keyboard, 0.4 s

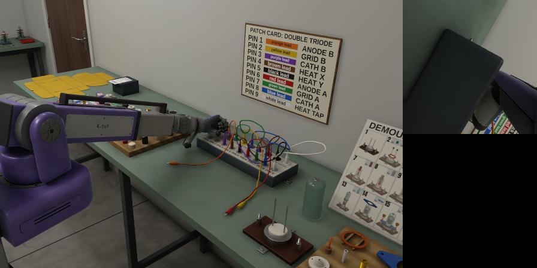R 129 656 1368, 93 26 -25, 24 6 97, 0, tips 17 36 104, 19 60 103, 7 33 70, -8 29 65, -18 31 57. Base. Camera 708, 0 43 90, 100 -1 0

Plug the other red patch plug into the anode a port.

> z8 thumb 1 -3 0 index -1 3 1 middle -1 2 12 ring -1 1 9 little -1 1 8
